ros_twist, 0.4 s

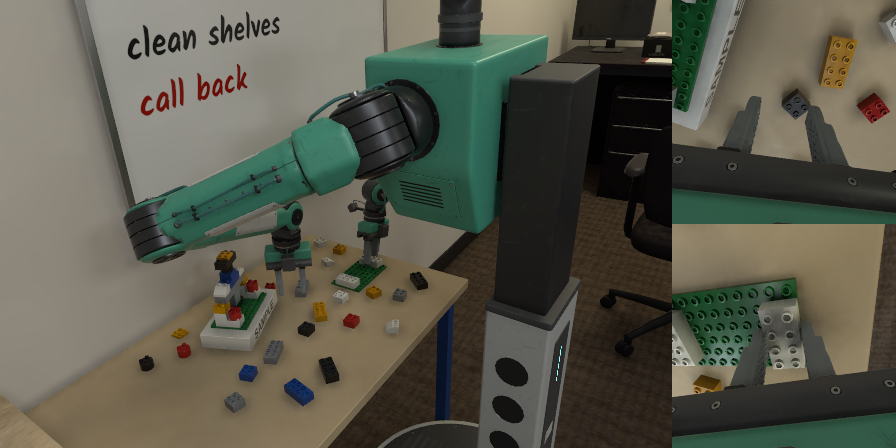R 442 -245 27, -2 23 -97, 6 -97 -23, 32. L 435 108 112, 1 -1 -100, -73 -68 0, 44. Base. Camera -375 888 817, 58 -69 -43, -79 -62 -6

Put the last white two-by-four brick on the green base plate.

right_twist: {linear: {x: 0.000, y: -0.001, z: 0.001}, angular: {x: 0.00, y: 0.00, z: 0.00}}
right_gripper: {position: 0.044}
left_twist: {linear: {x: 0.000, y: 0.000, z: 0.000}, angular: {x: 0.00, y: 0.00, z: 0.00}}
left_gripper: {position: 0.044}
cmd_vel: {linear: {x: 0.000, y: 0.000}, angular: {z: 0.000}}
